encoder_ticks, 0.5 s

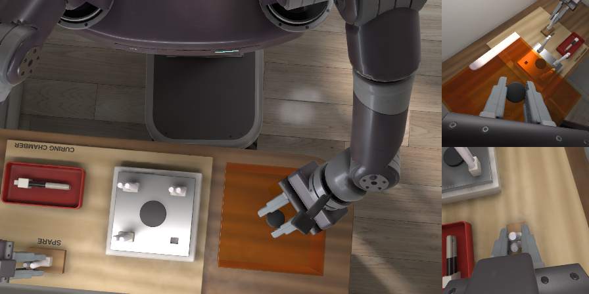R joints 28 78 5 52 -144 -66 46, 548 -308 102, 5 58 -81, 100 -8 0, 20. L joints 15 12 14 120 67 42 53, 447 151 338, 36 -53 -76, -83 -56 -1, 29. Torso joints 906. Base. Camera 433 64 1288, -11 0 -99, -1 100 0
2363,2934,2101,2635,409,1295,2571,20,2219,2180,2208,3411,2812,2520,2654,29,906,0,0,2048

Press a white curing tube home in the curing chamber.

2364,2933,2101,2635,410,1294,2568,0,2220,2178,2207,3411,2811,2522,2655,0,906,0,0,2048
